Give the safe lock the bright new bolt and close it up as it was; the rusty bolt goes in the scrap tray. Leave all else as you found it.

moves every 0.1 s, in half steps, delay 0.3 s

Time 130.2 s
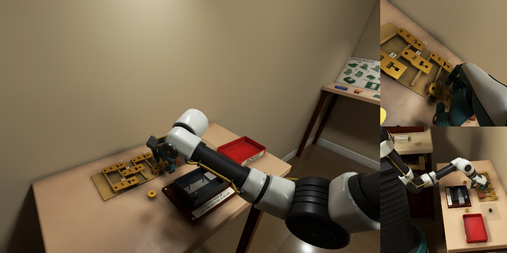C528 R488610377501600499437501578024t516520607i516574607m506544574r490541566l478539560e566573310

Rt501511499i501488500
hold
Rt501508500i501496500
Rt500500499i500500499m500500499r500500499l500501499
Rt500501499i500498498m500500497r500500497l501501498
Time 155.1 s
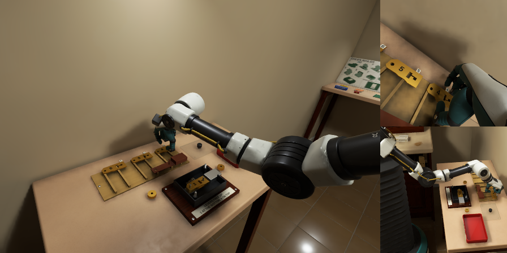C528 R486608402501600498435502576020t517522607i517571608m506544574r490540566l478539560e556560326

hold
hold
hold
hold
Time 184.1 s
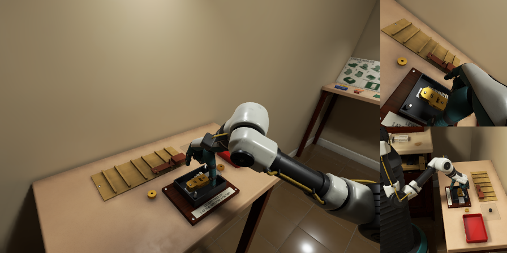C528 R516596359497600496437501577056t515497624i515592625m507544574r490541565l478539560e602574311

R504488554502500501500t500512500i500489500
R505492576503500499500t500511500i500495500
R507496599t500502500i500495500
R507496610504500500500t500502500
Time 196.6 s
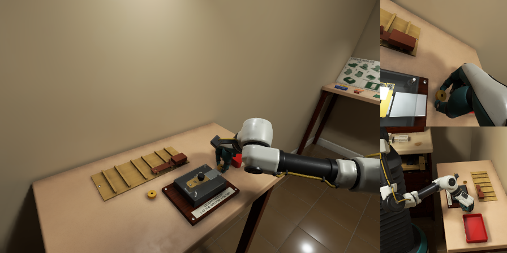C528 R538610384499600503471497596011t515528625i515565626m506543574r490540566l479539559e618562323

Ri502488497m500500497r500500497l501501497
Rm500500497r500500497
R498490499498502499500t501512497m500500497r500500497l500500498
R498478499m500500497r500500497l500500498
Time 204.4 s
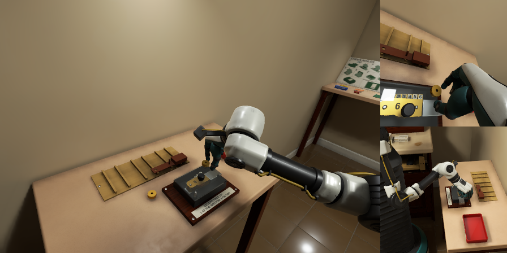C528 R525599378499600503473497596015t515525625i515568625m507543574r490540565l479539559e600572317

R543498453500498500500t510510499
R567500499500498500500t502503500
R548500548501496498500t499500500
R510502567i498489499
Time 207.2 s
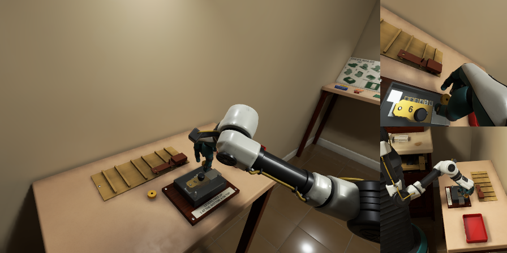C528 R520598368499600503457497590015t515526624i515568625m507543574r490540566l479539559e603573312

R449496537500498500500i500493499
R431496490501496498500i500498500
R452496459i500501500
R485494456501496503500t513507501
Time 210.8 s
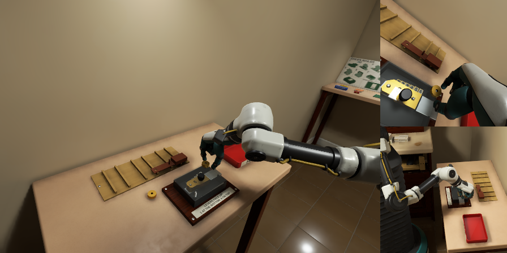C528 R523599378498600502439497579016t515524625i515568625m506543574r490540566l479539559e611563325

R556500473502496501500t508508499
R562498522500496500500t503502500
R525500558499496497500t500499500
R485502570i498490498
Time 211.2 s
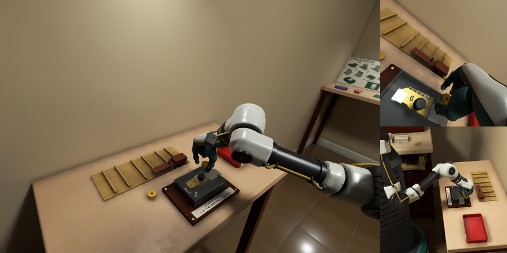C528 R521599368498600502436497577014t514526624i515568625m506543574r490540566l479539559e615565321

R443498528500498500500i499491498
R433496475502496501500t499500500i499498500
R469494436502494501500
R517494431t511507501i500501501
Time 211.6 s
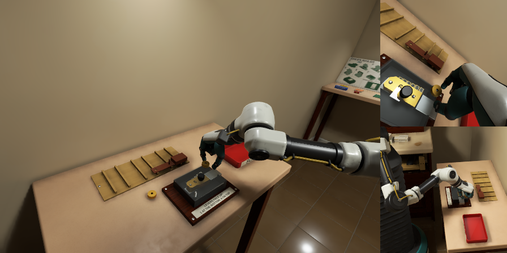C528 R523599378498600502434498575015t515526624i516568625m506543574r490540566l479539559e613561327

R551496466499496502500t518508501
R561498519500496500500
R528500557498496499500t502501500i500496499
R485502570499498497500t498499500i499489498
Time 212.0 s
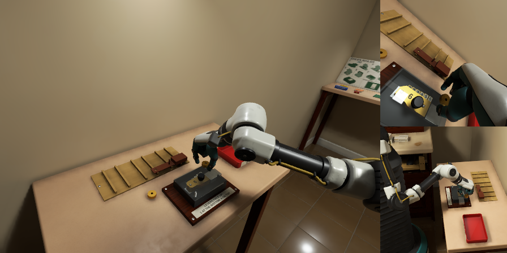C528 R521599368498600503432497573015t514525624i515568626m507543574r490540566l479539559e616563323

R443498528i499490498
R430496476500496500500t497499500i499498500
R459494449502494501500
R493494454502494501500t510507500i500501500
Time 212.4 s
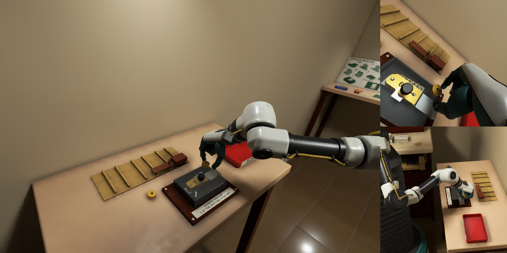C528 R523599378498600502429497571014t517527624i516568625m506543574r490540566l479539559e615559329

R516494477501496503500t520509501i500501500
R525498506500498500500t512508500
R518498516t502501500
Rt498499500
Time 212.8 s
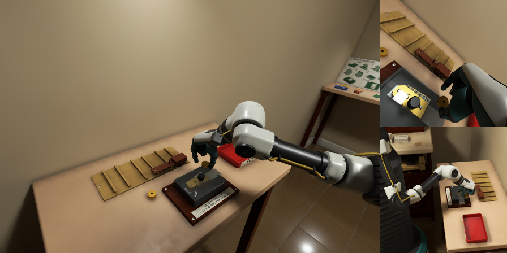C528 R519599371498600502427497568016t512524624i515567625m507543574r490540566l479539559e613563324

Rt497498500
R498498496500498500500t497499500
Rt498499500
hold
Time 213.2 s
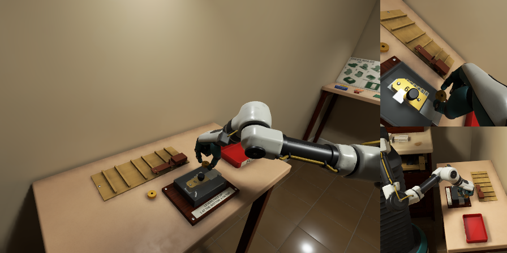C528 R522599373498600502426497567013t517527624i515568625m507543574r490540566l479539559e617558328

Rt500504500i501495500
Ri500495500
Rt500505500i500494500
Rt500503499i500496499
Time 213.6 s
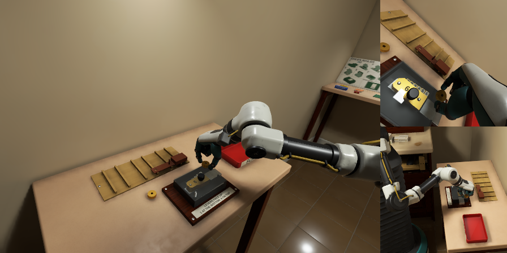C528 R522599373498600502426497567014t515526624i515567625m507543574r490540566l479539559e617558328

Rt501511497i502488496m500500498r500500498l500500498
Rt502519494i504480493m500500497r500500497
Rt502522492i504478491m500500497l500500497
R499496497t502523492i503478491m500500497r500500497
R501496498500510500500t501517495i502483494m500500497r500500497l501501498
R500496500500532500500t501513497i502487496m500500497r500500497l501501498
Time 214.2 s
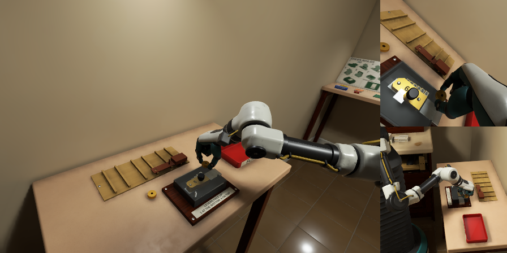C528 R522599373498600502426497567009t515529624i516563625m507544572r490540564l479539558e617558328

R500496500500554500500t501515495i503484495m500500497r500500497l501501498
R499496497499564502500m500500497l500500498
R499496497499566502500m500500497r500501497l500500498
R499496497500566500500t505517495i502483494m500500497l500500498
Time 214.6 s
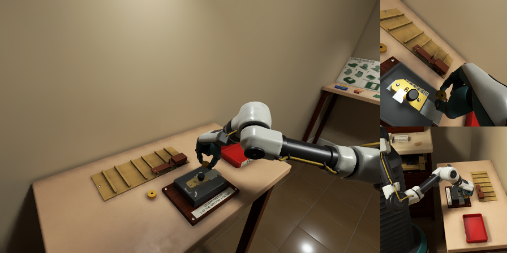C528 R522599373498600502435497576009t515529624i516563625m507544568r490540561l479540555e612564323

R499496497500566500500t507519494i502481493m500500497
R499496497500566500500t509521493i502479492m500501498r499501498l500501499
R499496497498560499500t510522493i502478492l500501499
R499496497498544499500t511522493i502479492m500501499r499501499
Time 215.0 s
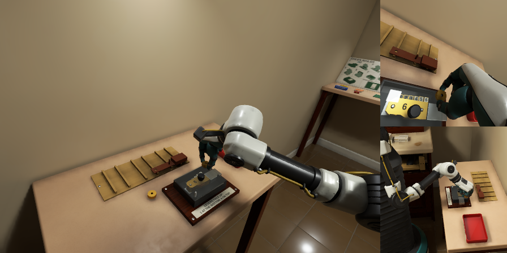C528 R522599373497600502473498596008t510530623i517563625m507544565r491541558l479540552e597575312

R499496497502490501500t512522493r500502499l500501499
R498496496502474501500
hold
hold
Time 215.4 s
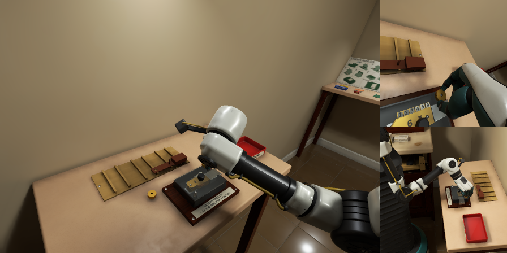C528 R522599373498600502508498600008t509531623i515563625m507545563r490542556l478541551e588577308

hold
R497498498500500500500
hold
hold
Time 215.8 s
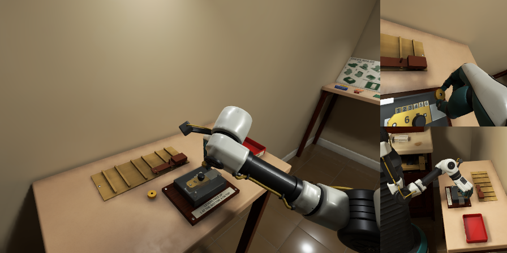C528 R523599373498600502496498600008t512531624i515563625m507545562r490543556l478542551e591577309

hold
R494496499t508518494i503483494
R492496498499496502500t503507498i501494498
Rt500499500i500501500
R492494498t500497500i500503500
R492482498t501495500i500504500
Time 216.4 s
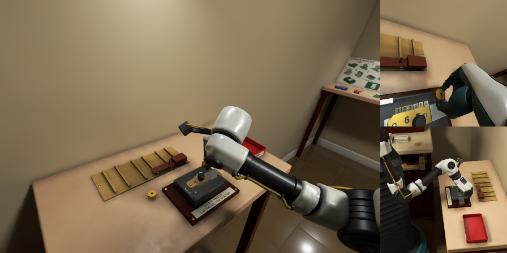C528 R523599373498600502497498600008t512530624i515563625m507545562r490543556l478542551e591577309

R490468494t503492500i500508500m500499505r500499502l500499501
R474460484m500498507r500498506l501498505
R458460472500494500500i500504500m500498508r500498504l500498504
R457470471500482500500t501499500m500500506r500499507l501498506
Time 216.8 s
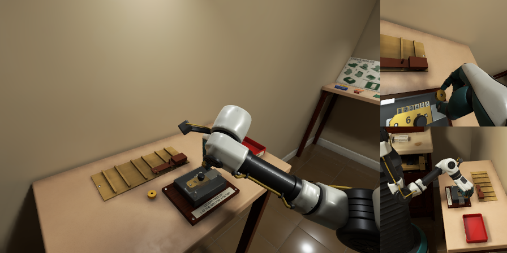C528 R522597373497600502495498600015t512526624i515567625m507545563r490543556l478542551e590576310

R469484478503470499500m499501505r500499505
R478494486503462499500r500499505l501499504
R482496487500460500500r500500502
R481494486500458500500i500499500m500500501l500500501
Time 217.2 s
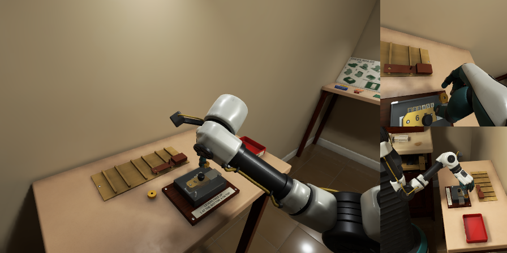C528 R515591369497600502488498599022t514521624i515573625m507543572r490541563l479539557e582578306

R476494483500458500500
R472494480500458500500
R468496480500460500500
R466496479502460501500
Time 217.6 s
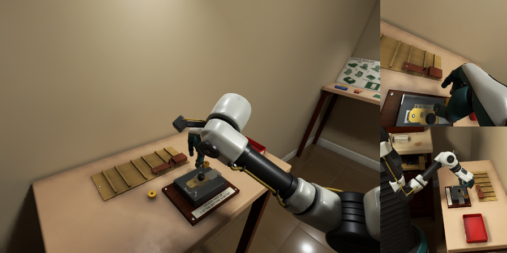C528 R511591366497600502462497592022t514521624i515573625m506543574r490540566l479539559e586577308

R463498477502460501500
R464496475500460500500
R464498475500460500500
R465498476500460500500
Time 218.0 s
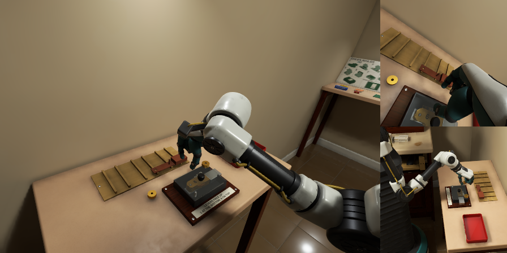C528 R505590363497600502438497579022t514521624i515572625m506543574r490540566l479539559e585577308

R467500477500460500500
R471500482500460500500
R474502482500460500500
R476502483500460500500
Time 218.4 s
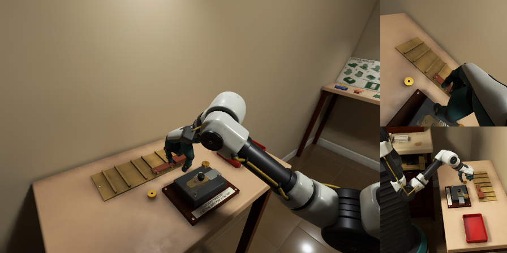C528 R498591358497600501419497559022t514521624i515572625m506543574r490540566l479539559e582576309

R477504484500460500500
R478504486502460501500
R479506485502462501500
R470514479500468500500
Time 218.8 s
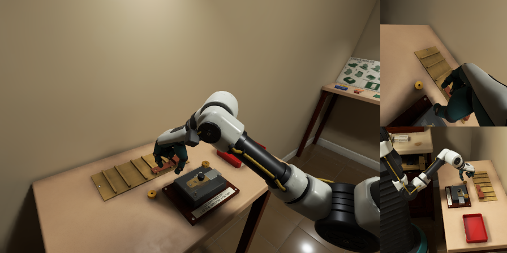C528 R493591355497600500406498535022t514521624i515572625m506543574r490540566l479539559e581575312

R462526474500474500500
R460544473
R467556477500494500500
R481552486
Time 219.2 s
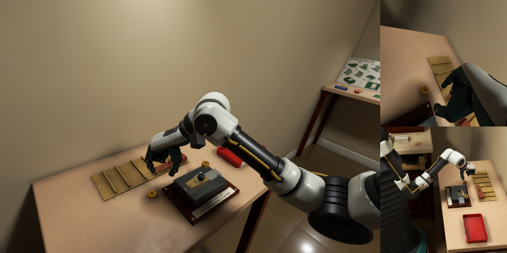C528 R488594352498600500401498512022t514521624i515572625m506543574r490540566l479539559e576575312

R493536493
R499518497
hold
hold
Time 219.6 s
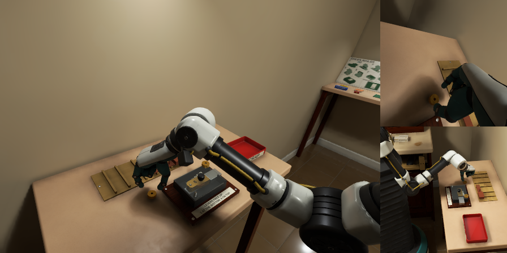C528 R482604349498600500400498507022t514521624i515572625m506543574r490540566l479539559e572576306

hold
hold
hold
R504496498
hold
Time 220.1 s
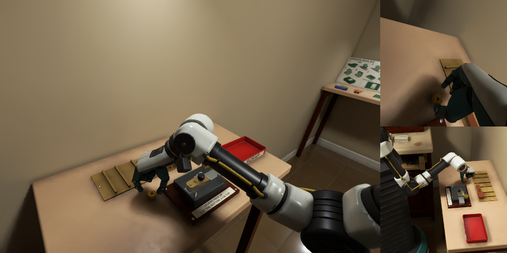C528 R482606349497600500400497507022t514521624i515572625m506543574r490540566l479539559e572576306

hold
hold
R503504499
R504512500
R506518499500502500500
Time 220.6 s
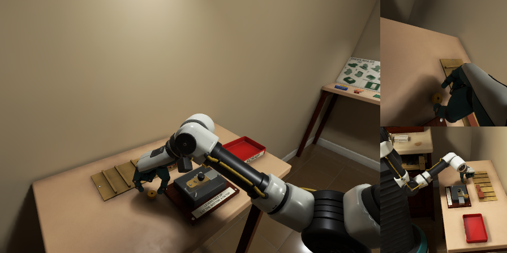C528 R483606349497600500400497507022t514521624i515572625m506543574r490540566l479539559e572576306

R504516498
hold
R501502498
hold
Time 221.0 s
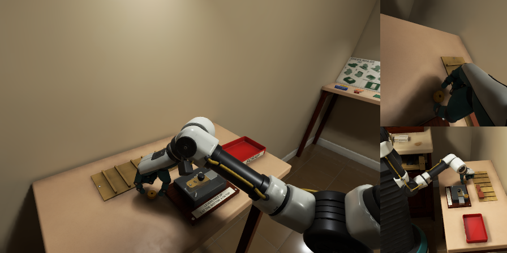C528 R484609349497600500400497508022t514521624i515572625m506543574r490540566l479539559e573577305

hold
Rt501511500i500489500
hold
Rt500510500i500490500
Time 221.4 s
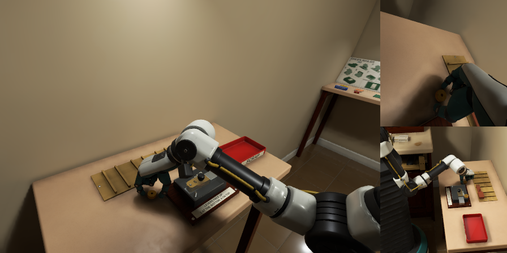C528 R484610349497600500400497508022t514521624i515572625m506543574r490540566l479539559e574577305

Rt500501500i500497499
Rt500505498i501493497m500500497r500500498l500501498
Rt501509497i502489496r500500497l501500497
Rt501510497i501491497m500500497l501501497
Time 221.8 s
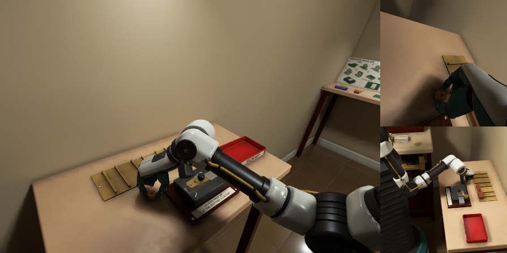C528 R484610349497600500400497508010t515529625i515565626m506543574r490540566l479539559e574577305

Rt501511497i501491498m500500497r500500497l501501497
R499490497m500500497r500500497
R499478497m500500497l500500498
R504460498i502490497m500500497r500500497l500500498
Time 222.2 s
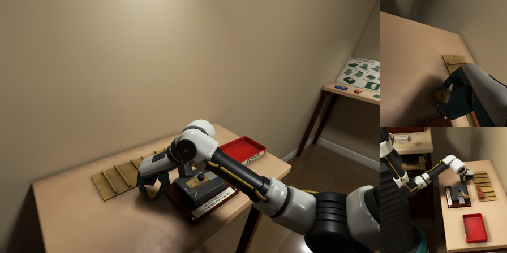C528 R484610349497600500400497508010t515529624i515563625m506544571r490541562l479540556e574577305

R509444496
R529434492502496501500m500500497r500501497l500501498
R555432487500492500500
R583446480500488500500i501490497m500500497l500501498
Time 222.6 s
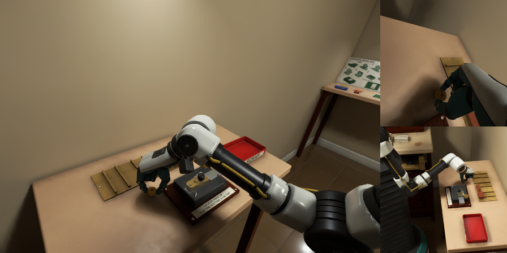C528 R484604349497600500400497508009t515529624i516563625m506544567r490540559l479540553e574576307

R598468478500484500500m500501498r499501499
R599490476500482500500
R586498478498484499500
R564502480498488499500m500500499r500501499
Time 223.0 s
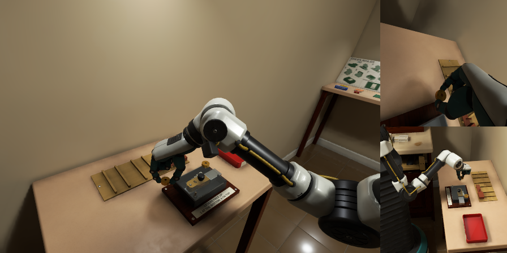C528 R498594346497600501400497501010t515529624i516563625m506544564r490542557l478541551e591573315

R542506486
R521506492
hold
hold
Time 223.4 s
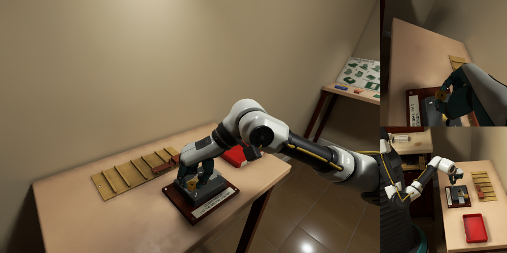C528 R512594343497600500400497493010t515529624i516563625m506545563r490543556l478541551e612562325

hold
R498498499
hold
R498500499
hold
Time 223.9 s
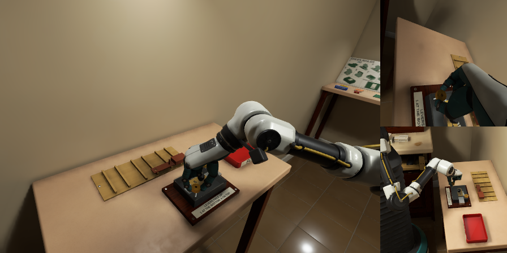C528 R513595343497600500400497493010t515529624i516563625m506545563r490543556l478541551e614561326

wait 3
R499500497
R502502497
R502504497
R499506497
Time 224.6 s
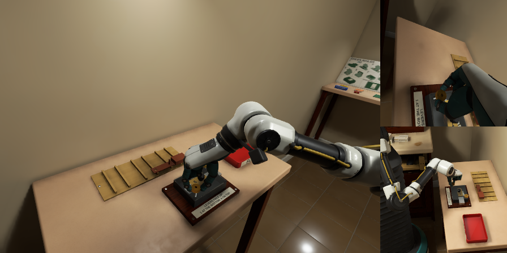C528 R513595343497600500400497493010t515529624i516563625m506545563r490543556l478541551e614561326

R498506499
R498506499
R498504499
hold
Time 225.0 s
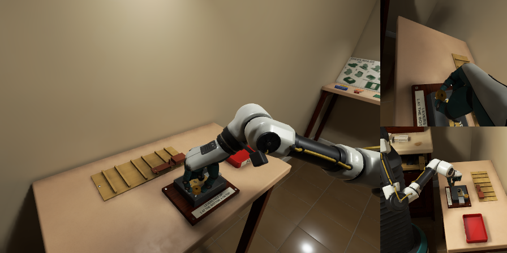C528 R513597343497600500400497493010t515529624i516563625m506545563r490543556l478541551e615562325

hold
hold
hold
hold
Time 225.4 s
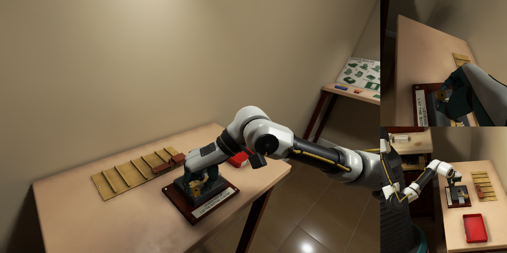C528 R513598343497600500400497493010t515529624i515564625m506545563r490543556l478541551e614562325

R498496499500516500500
R499496497500532500500
R498496496499542502500
R498498496500542500500
R498496499500542500500
R498496499501542498500
R498496499501542498500t503510498
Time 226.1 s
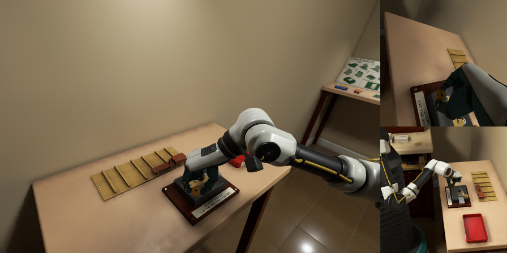C528 R513598343497600500401497513010t515529624i516564625m506545563r490543556l478541551e613568316

R498498496500542500500
R499498497500542500500
R499498497500538500500
R499496497501526498500
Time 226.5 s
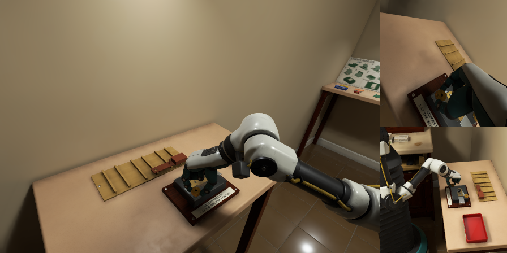C528 R513598343497600501409497540010t515529624i516564625m506545563r490543556l478541551e606576303

hold
hold
hold
R491498488500498500500t501505499i501495499
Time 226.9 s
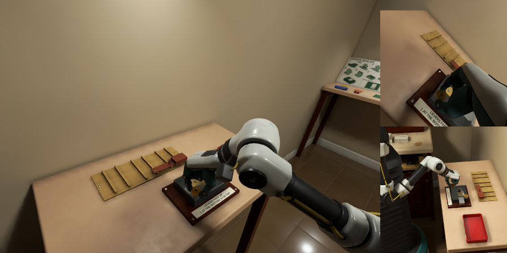C528 R513598343497600501419497559010t515530624i515564625m506545563r490543556l478541551e600580294

R486498477t499500500i500499500
R498498466500496500500t500498500i500502500
R519498469
R540498504502496501500i500503500m500500502r500499501l500499501
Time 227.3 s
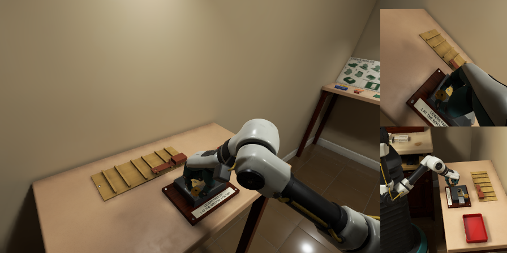C528 R513598342498600501419497559010t514529624i516564625m506545563r490543556l478541551e598581292

R542498542500496500500
R511500563
R468502560499498497500i499488498
R437498511i499492499r500500501l500500501
